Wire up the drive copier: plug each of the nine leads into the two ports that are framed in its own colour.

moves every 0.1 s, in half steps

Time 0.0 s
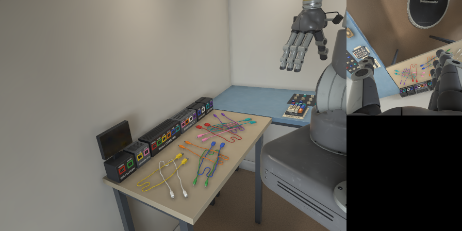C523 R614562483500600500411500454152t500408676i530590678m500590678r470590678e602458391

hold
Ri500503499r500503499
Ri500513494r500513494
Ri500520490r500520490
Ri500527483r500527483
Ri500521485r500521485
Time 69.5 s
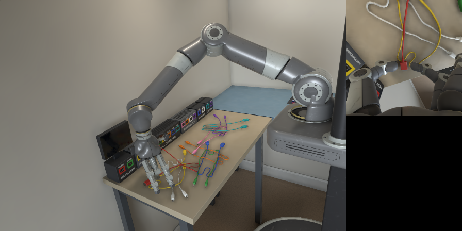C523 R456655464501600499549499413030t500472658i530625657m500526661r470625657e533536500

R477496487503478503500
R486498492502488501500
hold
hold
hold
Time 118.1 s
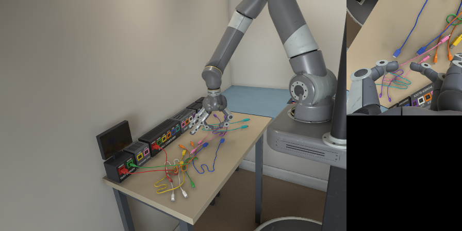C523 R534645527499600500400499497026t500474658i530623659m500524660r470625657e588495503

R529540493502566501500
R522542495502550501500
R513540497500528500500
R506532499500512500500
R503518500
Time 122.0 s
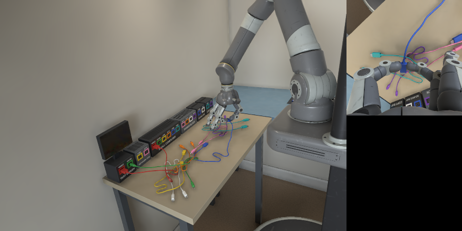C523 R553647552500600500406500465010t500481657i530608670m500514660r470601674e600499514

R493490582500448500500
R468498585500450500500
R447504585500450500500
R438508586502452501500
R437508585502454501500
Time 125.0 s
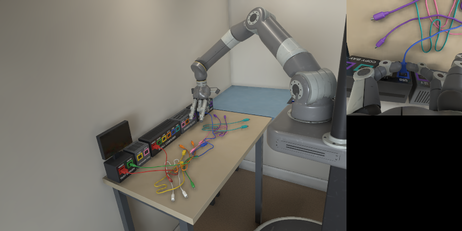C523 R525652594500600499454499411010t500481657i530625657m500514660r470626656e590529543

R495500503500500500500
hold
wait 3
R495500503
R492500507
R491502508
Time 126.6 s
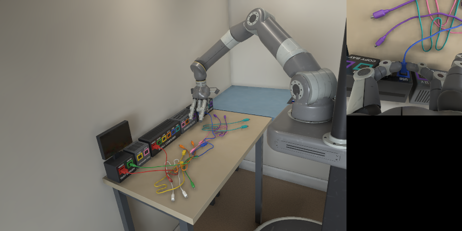C523 R524652595499600499454499411010t500481657i530625657m500515660r470626656e590530543

R503500500t500498500m500501500
Rt500497500m500502500
R504502495493502502500t500496499m500502499
R508506491487506507500t500495499m500505499
R512506489485508509500t500496500r500499501
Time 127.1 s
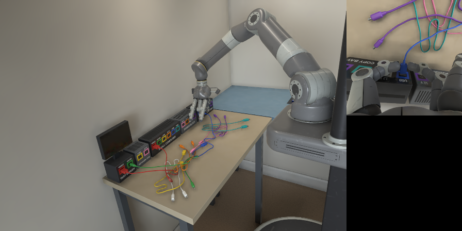C523 R525652593497600494453493412018t500477657i530625657m500519660r470626656e592531545

R510506488485506509500t500499501
R508506486485506509500t500500501e533518516
R509506489487506507500
R507502495491504505500
hold
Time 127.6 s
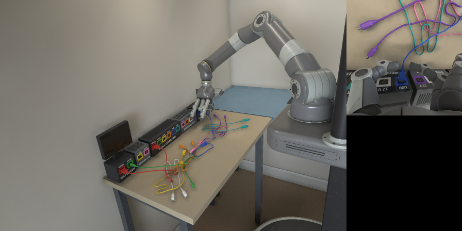C523 R527653590489598482449479416023t500476658i530625657m500522660r470625657e599535548

hold
Rt500505500m500496500
Rm500495500
Rt500505500
Rt500504500m500495500
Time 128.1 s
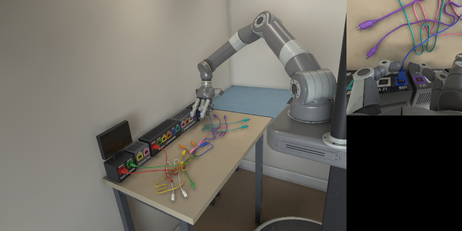C523 R527653590489598482449479417015t500480658i530625657m500518660r470625657e600535548

Rt500503500m500495500
Rt500503500m500495500
Rt500504500m500495500
Rt500504500m500495500
Rt500504499m500495500
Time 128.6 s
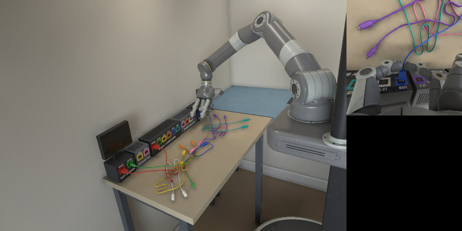C523 R527653590489598482449479417003t500485658i530625657m500511660r470625657e599535548

Rt500505499m500495500
Rm500495500
Rt500505500m500494500
Rt500503498i500499501m500495497r500499501
Rt500510494i500496503m500485491r500495504
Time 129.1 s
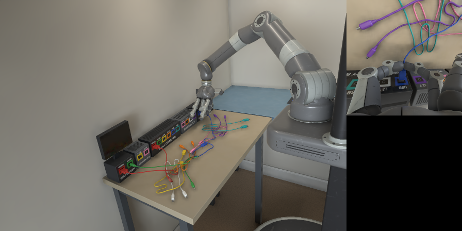C523 R527653590489598482449479417000t500487659i530625657m500507661r470624657e599535548

Rt500515489i500492506m500477483r500493506
Rt500516489i500493506m500476483r500493506
Rt500515490i500492506m500478484r500492506
Ri500492506r500492506
Ri500492506r500492506
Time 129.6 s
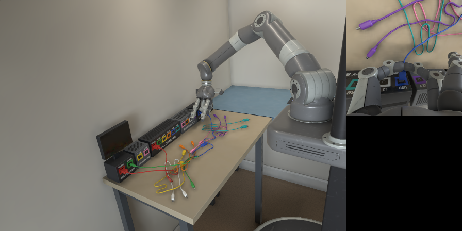C523 R527653590489598482449479417000t500489658i530612667m500505659r470612667e599535548

Ri500492505r500492505
Ri500492505r500492505
Rt500514492i500493504m500479486
Rt500510494i500492504m500484490r500493504
R500500500500502500500t500507496i500493504m500489494r500494503
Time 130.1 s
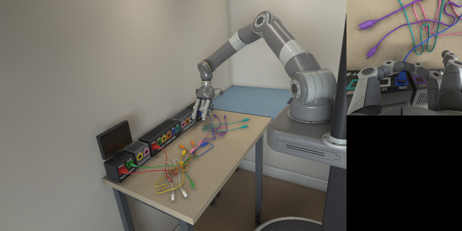C523 R527653590489598482449479417000t500488658i530600674m500506660r470602674e599535548

Ri500494503
Rr500497501
Rr500497501
Ri500499500
R497498500i500499500r500497501
R493498499500498500500i500499500
R490500502
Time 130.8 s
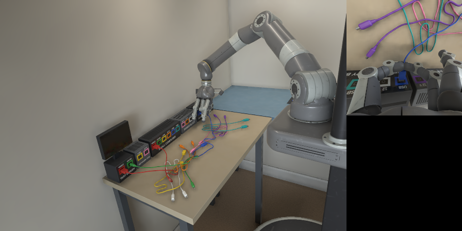C523 R527653590489598482449479417000t500488658i530595676m500506660r470594676e599535548

R491500505t500509495m500486492
R488498508t500510494m500484490
R487496507t500512492m500482488
R485496506t500513491m500480486
Rt500515490m500478484
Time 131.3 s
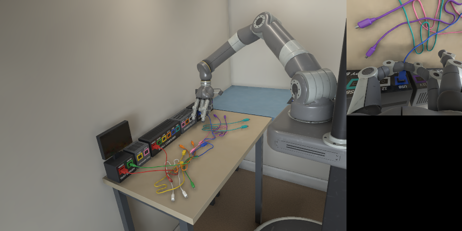C523 R526654591489598482448479417000t500488658i530595676m500506660r470594676e598536548

Rm500477483
R487494507
R492496507
R492500507
R491502505
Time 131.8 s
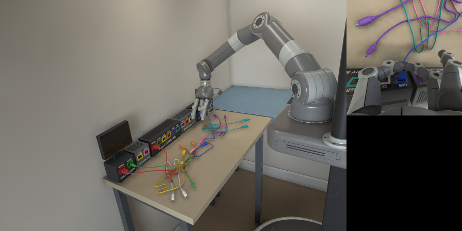C523 R526653591489598482449479417000t500489658i530595676m500506660r470594676e598536549

R489502504m500477484
R487500503
R487498503
hold
R489498507
hold
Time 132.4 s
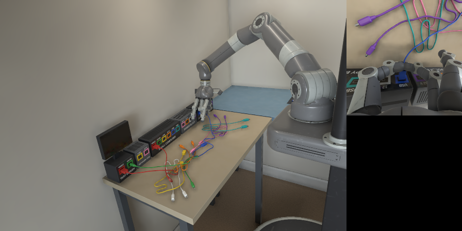C523 R526653591489598482448479417000t500489658i530595676m500506660r470594676e598536549

R489498504
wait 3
R495500503t500513491i500503499m500480486r500503499
R500500500t500503496i500514492m500494494r500515492
R500498500t500491500i500524485m500510499r500522487
R499496502t500487502i500521486m500516501r500523485
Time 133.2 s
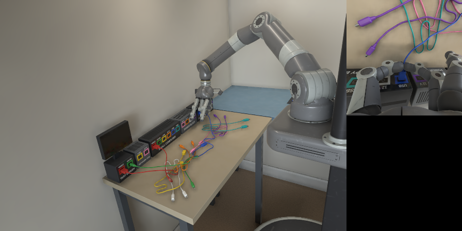C523 R526653591489598482449479417003t500485657i530612666m500511658r470611667e598535548

R500486500t500486502i500514490m500517502r500517487
R505476497501500498500t500491500i500508494m500510501
R516468490505500497500t500497499i500506496m500503500
R525464482511500493500
R535466472516500490500t500501500m500499500
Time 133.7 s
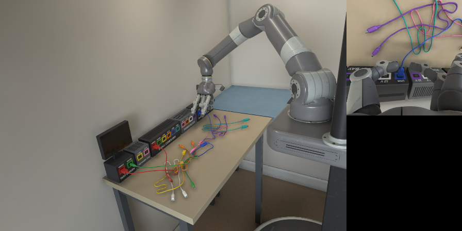C523 R530646588493599488448486416025t500475657i530624658m500523660r470624657e600528544

R542472467520500488500
R535478472517500488500
R525484479512500492500i500502498
R513494490
R504498498501500498500
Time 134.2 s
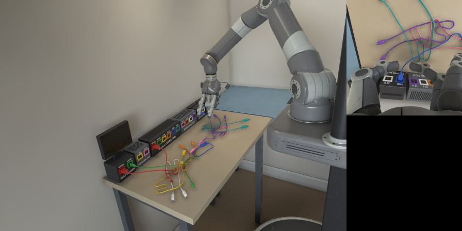C523 R538641583499600500448500415023t500476658i530623659m500522660r470624657e601514533

hold
hold
Rt500500501m500500501
Rt500492508m500508507
Rt500474518m500529518
Rt500449519m500546518
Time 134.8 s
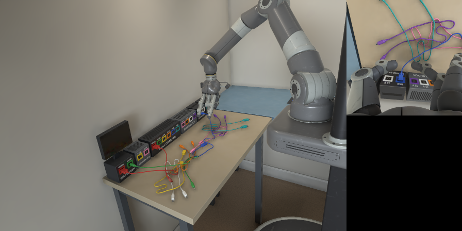C523 R537641583500600500448500415043t500467667i530623659m500533670r470624657e600514533

Rt500447511m500552510
Rt500461502m500538501
Rt500475496m500522497
hold
Rt500494498
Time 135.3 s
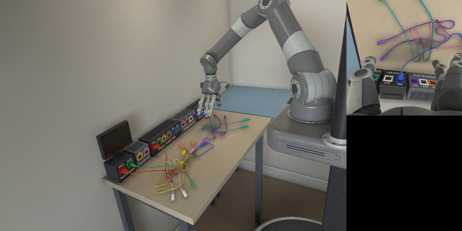C523 R537641583500600500448500415152t500410677i530623659m500589678r470624657e600514533

Rt500502499i500502498m500497500
R503500500500502500500t500511500m500488500
R506500502500506500500t500511500
R505500504500508500500t500510499m500490499
R505500504500508500500t500508499m500490499
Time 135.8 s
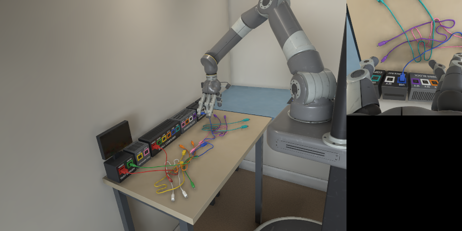C523 R538641584500600500444500417133t500420676i530622660m500577678r470624657e600514533

R503502503500506500500t500507500m500489500
R506502502499506502500t500506500m500488500
R506500502499508502500t500507500m500487500
R505500504500508500500t500507499m500488500
R505500504500508500500t500508499m500488500
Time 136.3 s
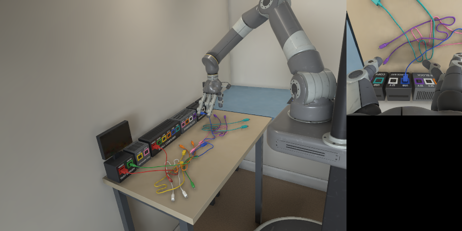C523 R540642584499600500439499421104t500430676i530622660m500558678r470624657e601514533

R506502505500510500500t500508500m500488500
R511502506500514500500t500509500m500488500
R511502506499516502500t500510500m500488500
R511502506499514502500t500510500m500488500
R511502506499514502500t500510500m500488500
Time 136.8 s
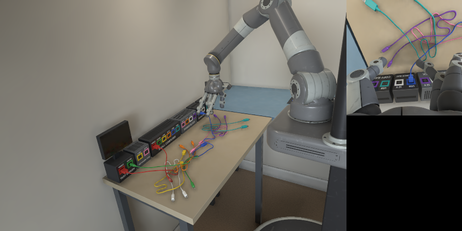C523 R542642586498600499429498430074t500443676i530622660m500540678r470624657e602514533

R511502506500516500500t500509500m500488500
R511502506500516500500t500511500m500488500
R511502506499516502500t500512500m500488500
R512502507499516502500t500512500m500495500
R512502507499516502500t500512500m500496500
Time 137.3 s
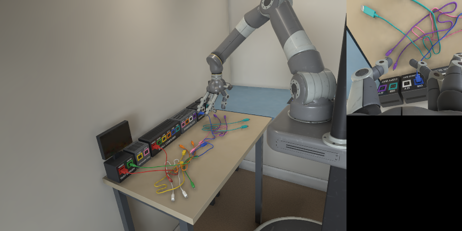C523 R545643588497600499419497442042t500458676i530622660m500523678r470624657e603514533

R512500507499518502500t500512500
R514502508500518500500t500512500
R514502508500518500500
R512502507499518502500t500505498i500501499m500490497r500498502
R512502507499518502500t500503500i500503497m500499500r500501500
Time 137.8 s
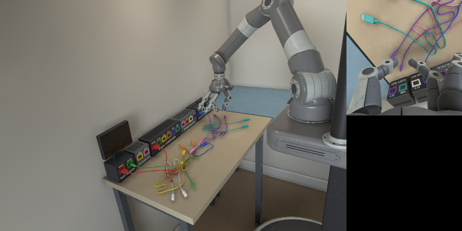C523 R549643590496600498410496457024t500473676i530622660m500519678r470624657e604514533

R512502507499518502500t500506499i500502498m500494498r500499501
R512502507500518500500t500514496i500499500m500484493r500494505e510502503
R512504507500516500500t500501500i500504497m500501500r500501500e510502503
R511506506499514502500t500498501i500503497m500509503
R508504506500514503500t500496502i500503497
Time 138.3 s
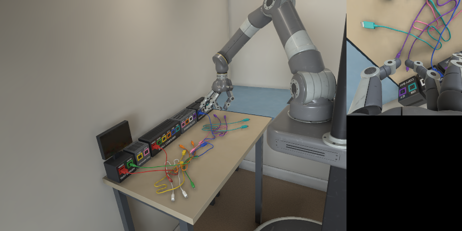C523 R552645592495600498404495472013t500479675i530620661m500515676r470623658e606514534

R507504503502512501500i500505496
R507504503500512500500i500505496
R508506506500512500500i500508493
R508506506500512500500i500504496
R507504503499510502500
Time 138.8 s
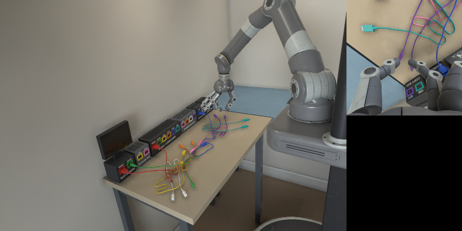C523 R554646594494600499401494484020t500477676i530625657m500521678r470624657e606515534

R507504503500508503500
R507506503502508501500
R504508501500506500500
R500508500
R502508501500502500500
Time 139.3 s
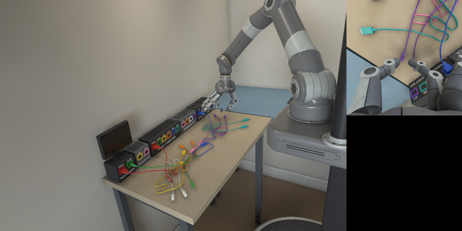C523 R555648594493600499401493490020t500477676i530625657m500521678r470624657e607515535

R502508501
R500508500500502500500
R500508500
R502508501
R502506501500502500500
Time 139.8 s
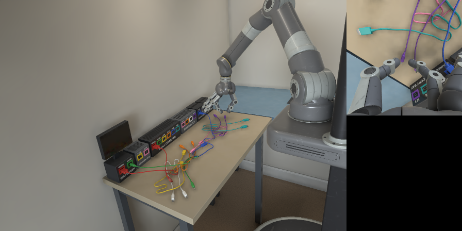C523 R556650594493600499401493492020t500477676i530625657m500521678r470624657e606516536

R500504500
hold
hold
hold
hold
R501506498510502500500t500501500i500499501m500497500r500500501
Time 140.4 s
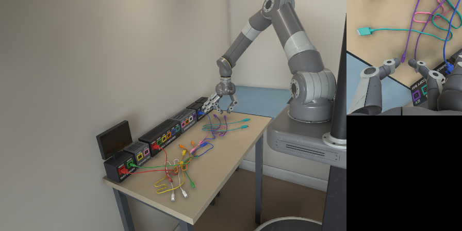C523 R556651595493600501400493493020t500477676i530625657m500521678r470625657e606517536

R503512497517504501500t500506498i500495504m500491497r500496504
R502516494520504501500t500502500i500499501m500496499r500499501
R501518496520506501500t500499501i500501499m500503501
R500520497517506501500r500503497
R498520499514502501500
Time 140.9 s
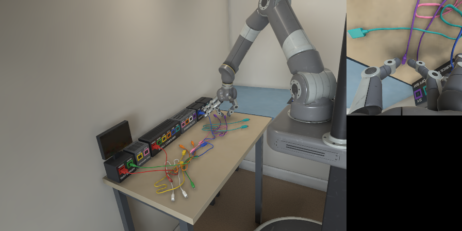C523 R556656594492598518400493496018t500478676i530624657m500519678r470622660e600512531

R500518500r500504497
R502516501503500500500r500504496
R500510503r500502498
hold
hold
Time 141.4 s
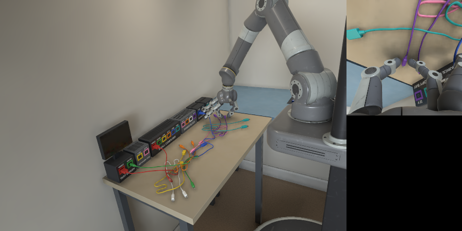C523 R556658594493598521400493496018t500479675i530624657m500520678r470625657e597513531

R499510502
R499512502t500498501
R499512502
Rt500497501
R499512502
hold
R499512502t500496502
hold
Rt500500502m500496500
Rt500502501m500495500
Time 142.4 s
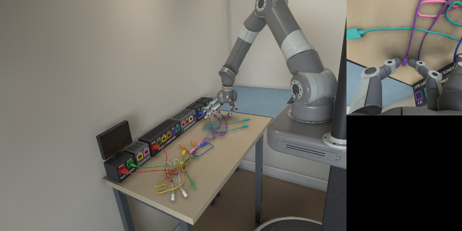C523 R556658594493598521400494497016t500479675i530624657m500518678r470625657e597513531

Rt500503501m500495500
Rt500503501m500495500
Rt500503501m500495500
Rt500503501m500498500
Rt500508497i500497503m500485494r500497503
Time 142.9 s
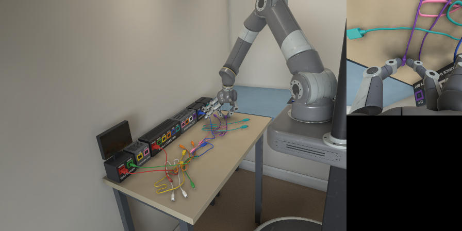C523 R557658594493598521400494497008t500482676i530624657m500514679r470625657e597513531

Rt500518492i500494505m500471485r500493506
Rt500526487i500493506m500461476r500493506
Rt500525488i500492506r500492506
R497508497i500492506m500463478r500492506
R498496496i500492506r500492506
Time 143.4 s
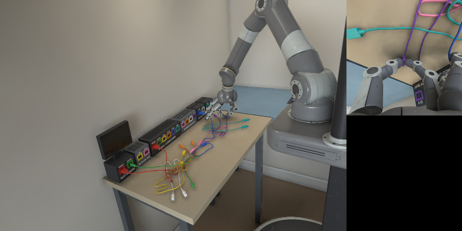C523 R556658594493598521400494496003t500484674i530615664m500511677r470613666e597513531

R498482493t500522490i500492505m500466480r500492505
R500474490t500515493i500492505m500474485r500492505
R501472493t500515493i500492505m500476486
R501480496t500495503i500515489m500504503r500518487
Rt500499501i500514491m500497500r500515489
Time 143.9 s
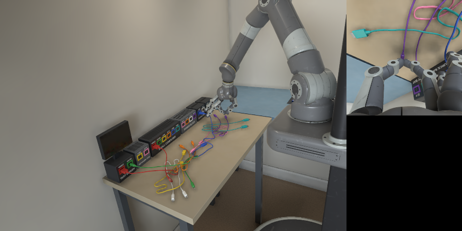C523 R556652593492598521400493496000t500487674i530615665m500506677r470615665e599509527

Rt500506498i500504497m500488495r500505497
Rt500502501i500506495m500497501r500507494
R500498500t500496501m500510501r500506495
R500484500t500490501m500515501
R500470500
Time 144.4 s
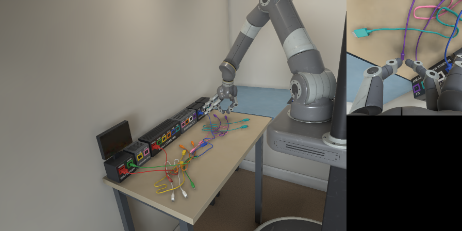C523 R556650593492598521400493496011t500481676i530624658m500516678r470624658e600508527

R498466499t500494500
R497474497
R498494499
R498514499m500501500
R498526499
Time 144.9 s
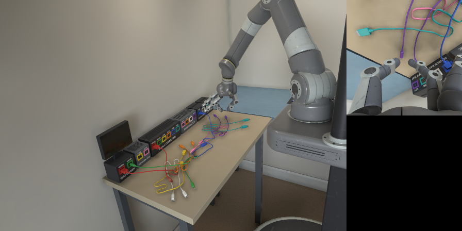C523 R556648592492598520400493496020t500477676i530624657m500521678r470625657e601506525

R498528499
R498518499
hold
hold
hold
hold
